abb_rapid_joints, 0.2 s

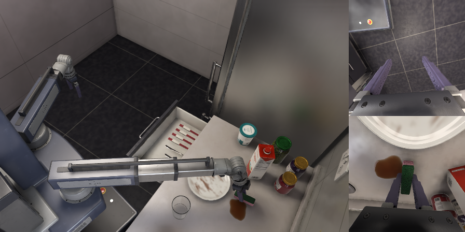R joints 42 133 126 -12 -74 37, 558 -692 203, 8 -34 -94, 98 21 1, 26. L joints 34 2 16 0 -90 -34, 396 404 189, 0 0 -100, 0 100 0, 80. Torso joints 590. Camera -44 -745 1422, 47 39 -79, 68 -73 5
T_ROB_R: MoveAbsJ [42.1,133.0,126.0,-11.8,-73.5,37.2], vmax, fine, tool0;
T_ROB_R: g_MoveTo 25.9;
T_ROB_L: MoveAbsJ [34.1,2.4,15.6,0.0,-90.0,-34.0], vmax, fine, tool0;
T_ROB_L: g_MoveTo 80.0;
Set_torso [590.2];

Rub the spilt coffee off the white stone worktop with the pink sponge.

T_ROB_R: MoveAbsJ [43.8,147.5,140.5,-7.0,-79.2,34.5], vmax, fine, tool0;
T_ROB_R: g_MoveTo 16.4;
T_ROB_L: MoveAbsJ [34.0,2.4,15.6,-0.1,-90.0,-34.0], vmax, fine, tool0;
